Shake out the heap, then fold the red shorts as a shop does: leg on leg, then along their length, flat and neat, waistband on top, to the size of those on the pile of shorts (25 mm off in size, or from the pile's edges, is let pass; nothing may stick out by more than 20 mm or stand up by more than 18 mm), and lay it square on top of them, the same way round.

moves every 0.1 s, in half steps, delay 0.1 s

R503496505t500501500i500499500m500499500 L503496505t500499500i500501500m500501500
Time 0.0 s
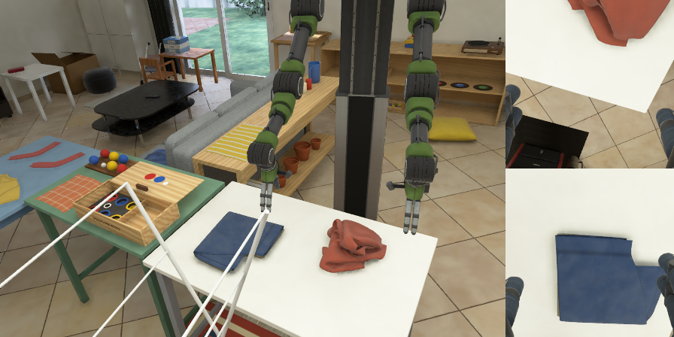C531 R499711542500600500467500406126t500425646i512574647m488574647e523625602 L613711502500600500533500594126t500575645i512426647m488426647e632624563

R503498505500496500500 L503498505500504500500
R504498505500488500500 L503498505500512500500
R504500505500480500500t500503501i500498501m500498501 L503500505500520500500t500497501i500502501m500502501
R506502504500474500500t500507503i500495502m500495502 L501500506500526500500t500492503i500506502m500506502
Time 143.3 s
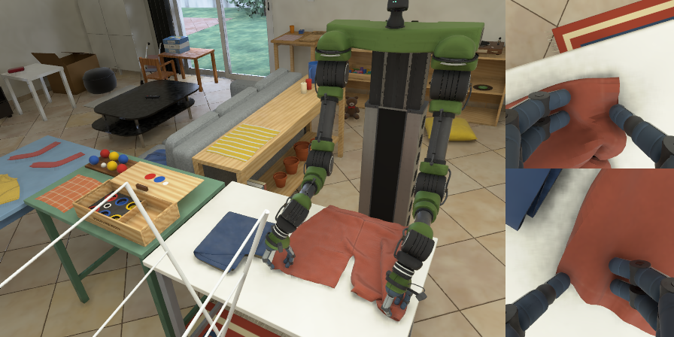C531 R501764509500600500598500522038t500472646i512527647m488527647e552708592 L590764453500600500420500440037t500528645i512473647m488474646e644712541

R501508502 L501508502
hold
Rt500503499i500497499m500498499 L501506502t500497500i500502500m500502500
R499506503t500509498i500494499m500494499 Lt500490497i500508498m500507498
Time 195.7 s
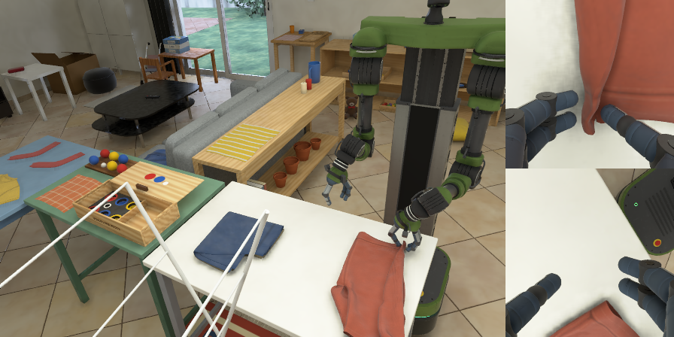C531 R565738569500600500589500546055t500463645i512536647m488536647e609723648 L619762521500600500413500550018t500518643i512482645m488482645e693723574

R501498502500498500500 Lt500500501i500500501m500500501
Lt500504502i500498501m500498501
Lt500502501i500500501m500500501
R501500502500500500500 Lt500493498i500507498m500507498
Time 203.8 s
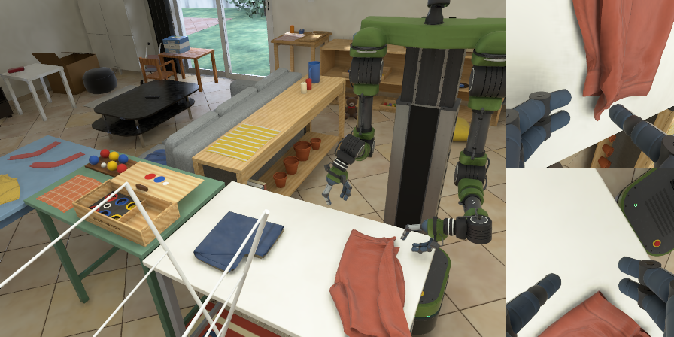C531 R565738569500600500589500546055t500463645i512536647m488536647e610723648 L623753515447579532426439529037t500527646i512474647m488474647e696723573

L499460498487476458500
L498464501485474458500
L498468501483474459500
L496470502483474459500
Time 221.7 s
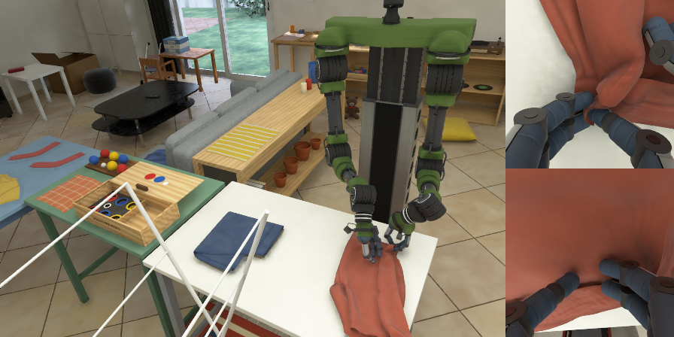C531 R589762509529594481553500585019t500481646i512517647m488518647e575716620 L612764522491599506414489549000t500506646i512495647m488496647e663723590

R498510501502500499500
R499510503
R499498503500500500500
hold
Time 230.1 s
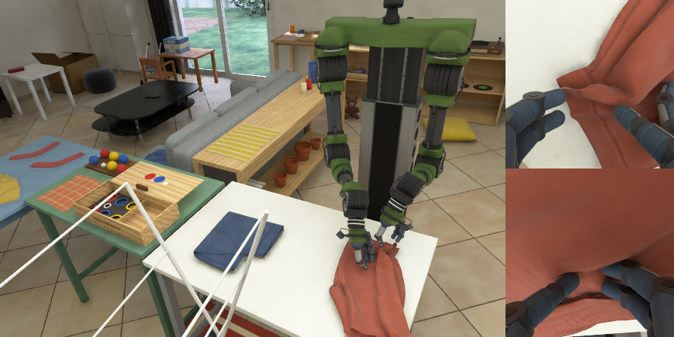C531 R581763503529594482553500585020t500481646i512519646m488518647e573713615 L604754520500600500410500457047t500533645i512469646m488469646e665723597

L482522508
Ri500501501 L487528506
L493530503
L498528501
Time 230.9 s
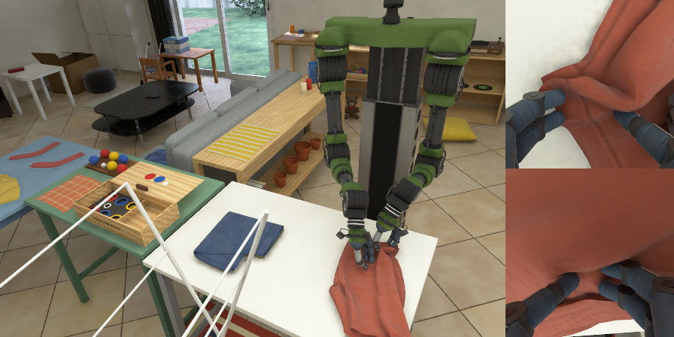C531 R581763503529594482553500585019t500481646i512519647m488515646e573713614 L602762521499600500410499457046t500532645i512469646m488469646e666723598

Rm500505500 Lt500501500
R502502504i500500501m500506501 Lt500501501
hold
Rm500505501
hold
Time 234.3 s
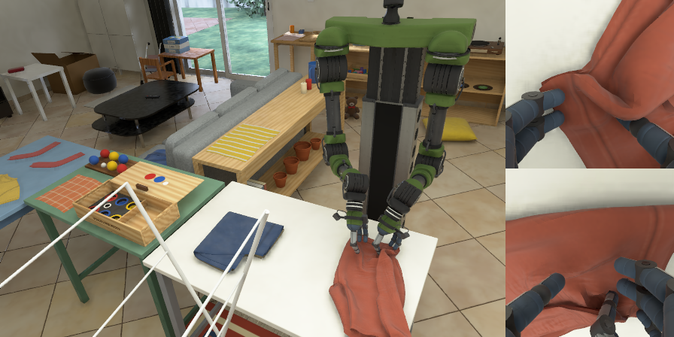C531 R577755522515598490548502588048t500467646i512532647m488532647e574719628 L603764520501600500410500457048t500533645i512468646m488468646e666723598

R505502564509494515500 Lt500491499i500507499m500507500
R511506557509494514500 Lt500490498i500508499m500508499
R513508551509494514500
R512510545508496512500 Lt500497500m500504500
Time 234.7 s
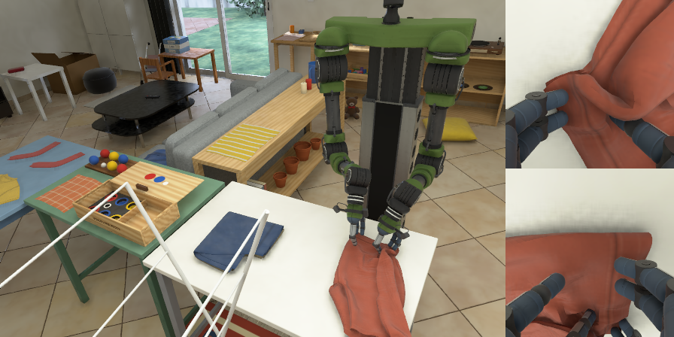C531 R578755531508600495545501589048t500467646i512532647m488532647e575720634 L603764520501600500410501457034t500525644i512473646m488474646e666723598

R511510537505496511500 L499502503t500500501m500502500
R508506527 Lt500501501
Li500501501m500500501
L501504502t500501501
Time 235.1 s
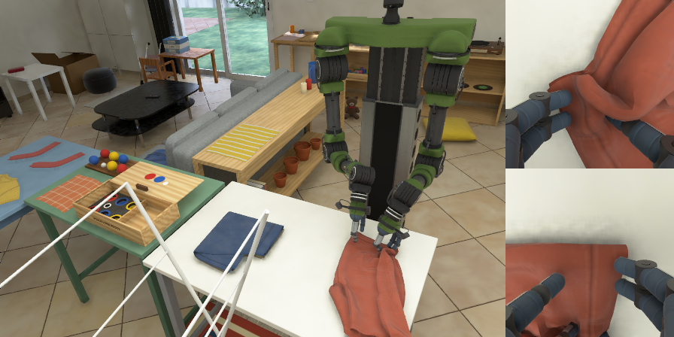C531 R579757537502600498543501590048t500467646i512532647m488532647e575721637 L603764520501600500410500457032t500524644i512475646m488476646e666723598

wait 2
L501502502
R498500501
R498504501502502499500
R498508501
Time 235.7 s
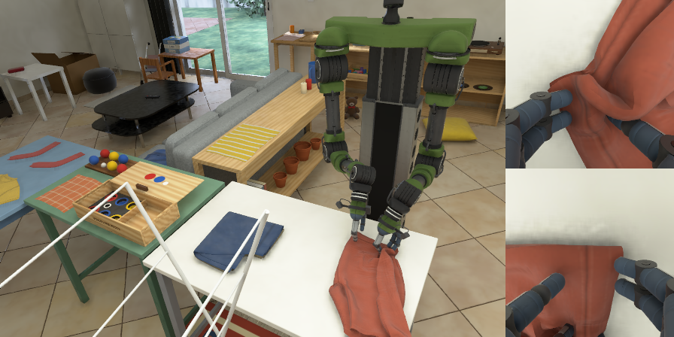C531 R579757537502600498543501590048t500467646i512532647m488532647e575721637 L603764520501600500410501457033t500525645i512475646m488476646e666723598

R499514498503504501500
R497518499501504502500
R497520499502506504500
R497520499502506504500
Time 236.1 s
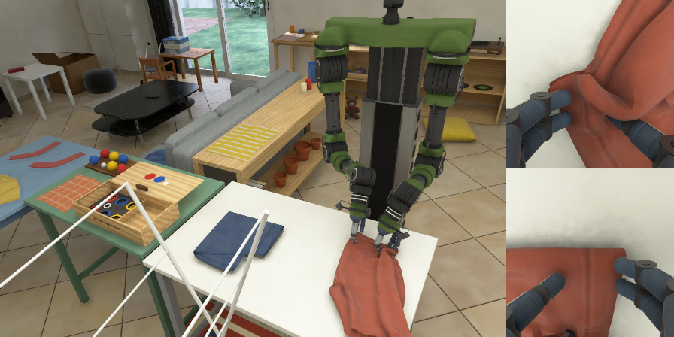C531 R579760537502600499545500589048t500467646i512532647m488532647e575721637 L603764520501600500410500457033t500525645i512475646m488476646e666723598

R497518499
R497516499501504502500
hold
hold
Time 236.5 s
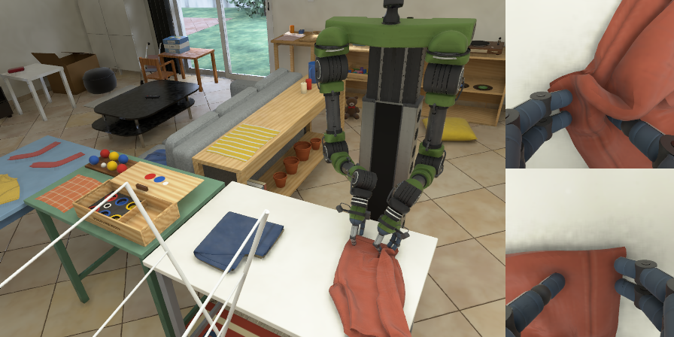C531 R578762536500600500547500588048t500467646i512532647m488532647e575721636 L603764520501600500410500457033t500525645i512475646m488476646e666723598

hold
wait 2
R501504502 L499504503
R501506502
R501510502
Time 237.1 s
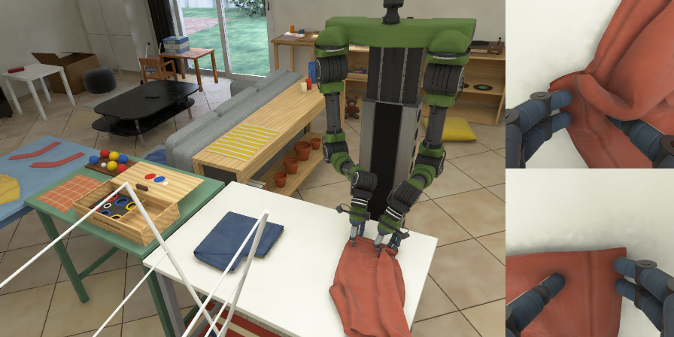C531 R579763536500600500547500588048t500467646i512532647m488532647e575721636 L603764520501600500410500457033t500525645i512475646m488476646e666723598

R500510500
R500510500 L500506500
R499510503
R499510503 L501504502
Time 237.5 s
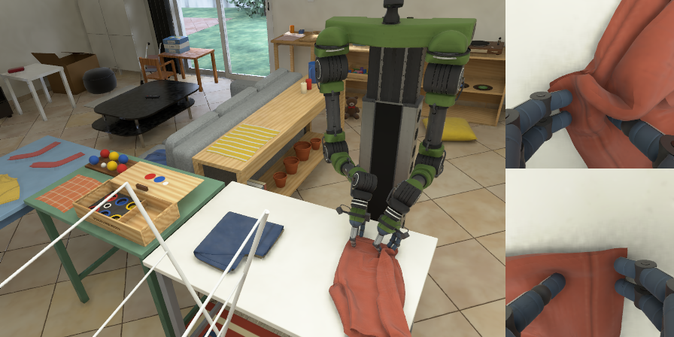C531 R579764536500600500547500588047t500468645i512532647m488532647e575721637 L603764520501600500410501457033t500525645i512475646m488476646e666723598

R499508503502500499500t500501500
Rt500507499i500494499m500495499 Lt500502500i500499500m500499500
Rt500514497i500489498m500489498 Lt500504500i500497500m500497500
Rt500519495i500485497m500485497 Lt500505500i500496500m500495500
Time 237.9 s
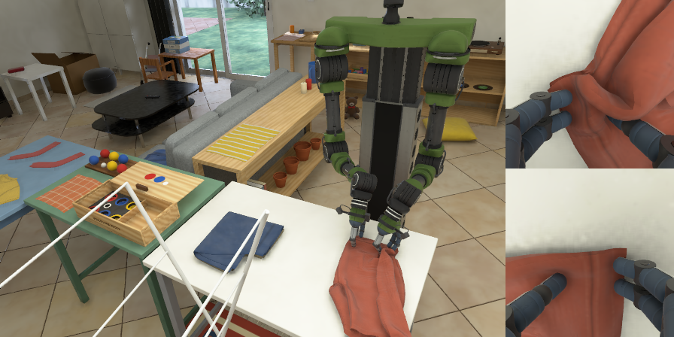C531 R578764536500600500547500588042t500470645i512529646m488529646e575721636 L603764520501600500410500457034t500526645i512475646m488475646e666723598

Rt500513497i500489498m500489498 Lt500505500i500496501
R502504504t500506499i500494499m500495499 L501504502i500495501m500495500
Rt500501502i500498501m500498501 Lt500503501i500495502
R502504504t500499502i500500501m500500501 Li500495502m500496501
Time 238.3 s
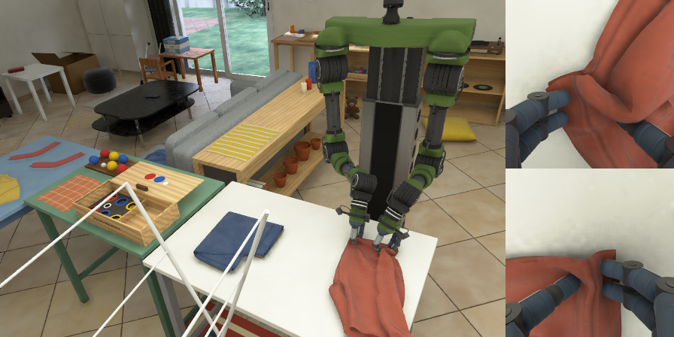C531 R578764536500600500547500588020t500482643i512519645m488519644e575721636 L603764520501600500410500457042t500530645i512473646m488471646e666723598

R502506504i500501501m500501501 Li500495502
Rt500499501 Li500495502
Rt500498501m500501501 L501506502t500498500i500499501m500503500
Rt500496502i500502501m500502501 Lt500490498i500505500m500507499
Rt500493502i500505501m500505501 Lt500481494i500513497m500514497
Rt500491502i500507501m500507501 Lt500477491i500518495m500518495
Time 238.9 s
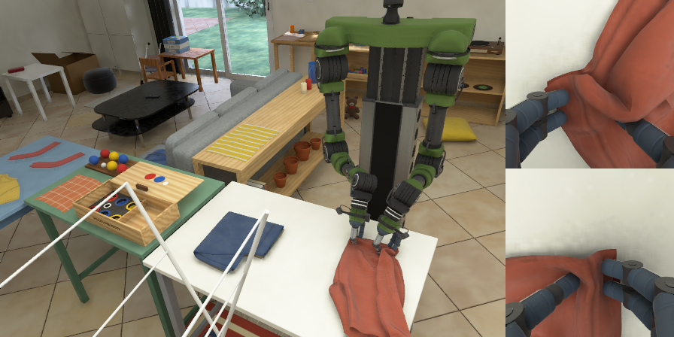C531 R578764536500600500547500588021t500482644i512519646m488520646e575721636 L603764520501600500410500457039t500528646i512473646m488471647e666723598

Rt500490502i500507501m500507501 L501504502t500487495i500513497m500512497
Rt500490502i500506501m500506501 Lt500497500i500505500m500504500
Rt500491502i500505501m500505501 L502502499t500502503i500499502m500499502
Rt500491502 Lt500503503i500498502m500497502
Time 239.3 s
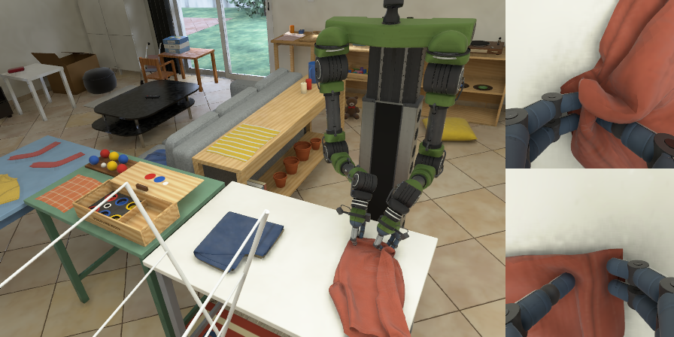C531 R579764536500600500547500588032t500476644i512525646m488526646e575721636 L603764520500600500410500457011t500514641i512487643m488485644e666723598

R497508504t500491502i500504501m500504501 L502504499i500497502
R497508504t500491502 Lt500502501i500497502
Rt500498501i500499500m500499500 Lt500502501i500497502m500497501
Rt500508498i500493498m500493498 Lt500503501i500495502m500496501
R497508504t500518494i500485496m500485496 Lt500506502i500492503m500494502
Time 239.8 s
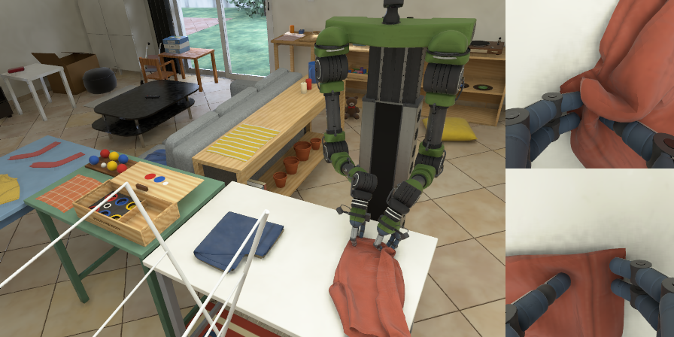C531 R579764536500600499547500588037t500473645i512527647m488527647e575721636 L603764520500600500410500457015t500517644i512486644m488483645e666723598

Rt500526490i500480494m500480494 L503506501t500508502i500490503m500493502
Rt500518493i500485496m500485496 Lt500508502i500490503m500493502
Rt500507499i500493499m500493499 L504506503t500507501i500490502m500493501
R500504504t500501502i500498501m500498501 L504504503t500506501i500489503
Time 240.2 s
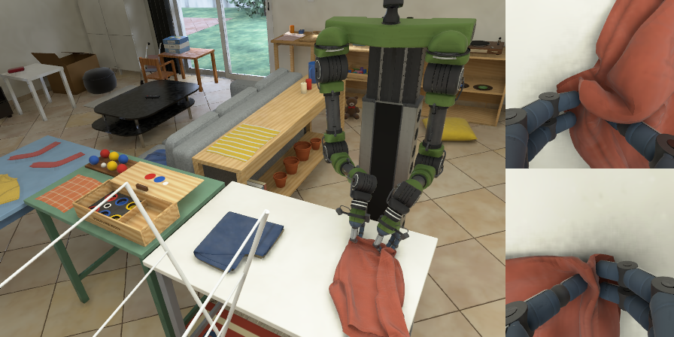C531 R578765536500600500547500588006t500490640i512513643m488513643e575721636 L603764520500600500410500457025t500522645i512482645m488479646e666723598

R501506502t500499502i500501501m500500501 Lt500506501i500489503m500494502
Rt500498502i500501501m500501501 Li500490503
Rt500498502i500501501m500501501 L501506502i500490502
Rt500497502i500501501m500501501 Lt500498500i500497501m500502500
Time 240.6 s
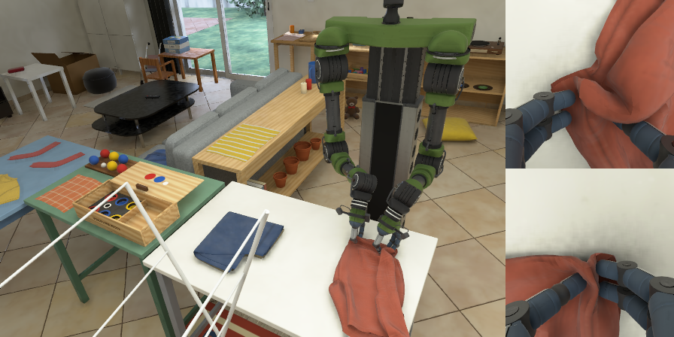C531 R578765536500600500547500588009t500488642i512515645m488514645e575721636 L603764520500600499410500457035t500527646i512477646m488475647e666723598

Rt500495502i500502501m500502501 Lt500488497i500507499m500509498
Rt500492502i500504501m500505501 Lt500477491i500516495m500518494
R500506504t500490503i500506502m500507502 L501504502t500471486i500523492m500524491
Rt500490503i500506502 Lt500481492i500516495m500516494
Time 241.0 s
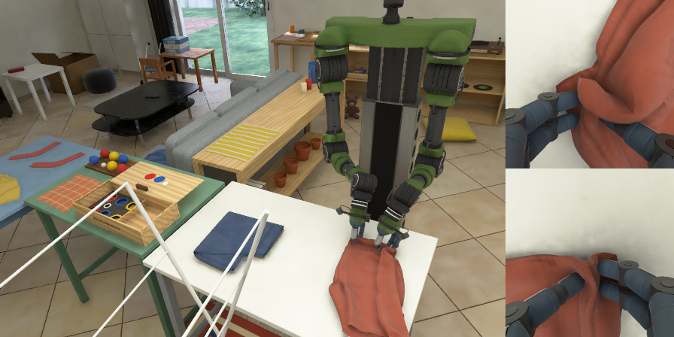C531 R579764536501600500547500588016t500485643i512517646m488517646e575721636 L603764520501600500410500457003t500509640i512489642m488489642e666723598

Rt500491503i500506501m500506501 L502502499t500494499i500506500m500505500
Rt500491503i500505501m500505501 Lt500499502i500501502m500500502
Rt500490503i500505501 L504504500t500501502i500500502m500499502
Rt500490503m500503501 Lt500501502i500499502
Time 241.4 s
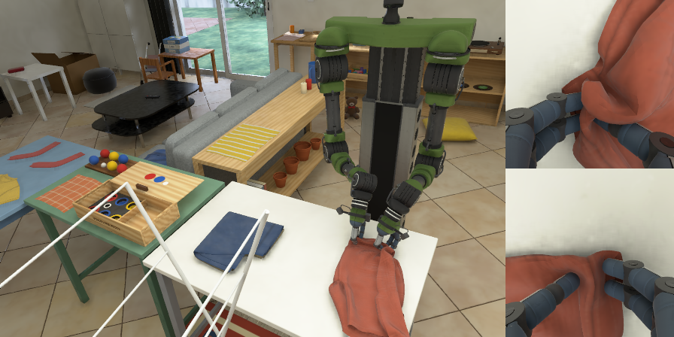C531 R579764536501600500547500588023t500481644i512521646m488521646e575721636 L603764520500600500410500457004t500511642i512490644m488490644e666723598

R497508504t500490503 Lt500501501m500498501
Rt500497501i500498500m500498500 L502506499t500501501i500497502
Rt500507498i500493498m500493498 Lt500502501i500496502m500496502
R496508502t500517493i500486495m500486495 Lt500505502i500493502m500494502
Rt500522490i500482493m500482493 Lt500507502i500491503m500492502
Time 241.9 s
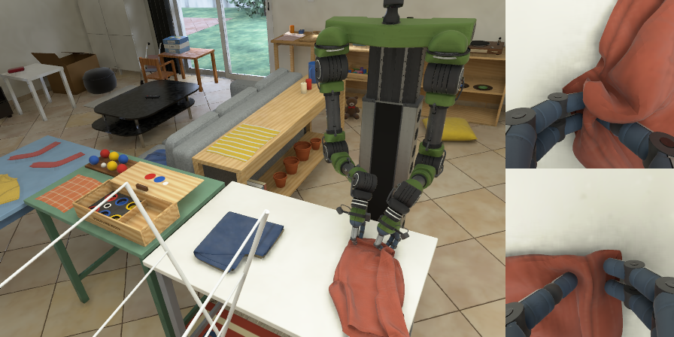C531 R579764536500600499547500588023t500480645i512520646m488520646e575721636 L603764520500600500410500457006t500513644i512491644m488489644e666723598

Rt500516494i500488496m500487496 L503506501i500491503
R500504504t500507498i500494499m500494499 L503504501t500506502i500490503m500493502
R500506504t500503500i500498500m500498500 Lt500506502i500490503m500493502
Rt500501501i500499501m500499501 Li500489503m500493502
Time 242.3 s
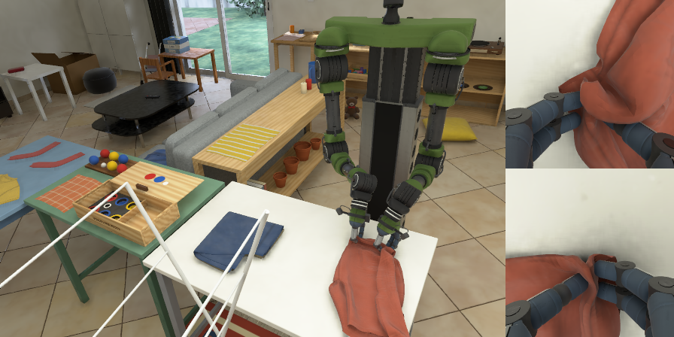C531 R579764536501600500547500588005t500490641i512512644m488512644e575721636 L603764520500600500410500457015t500517645i512487645m488484645e666723598

Rt500499501i500501501m500501501 Lt500505501i500490503
R500508504t500498501i500501501m500501501 Li500491503
Rt500500501 Lt500499501i500497502m500501501
Rt500502500i500498500m500498500 L504506503t500490497i500505499m500507498
Rt500504499i500496499m500497499 Lt500479491i500514495m500516494
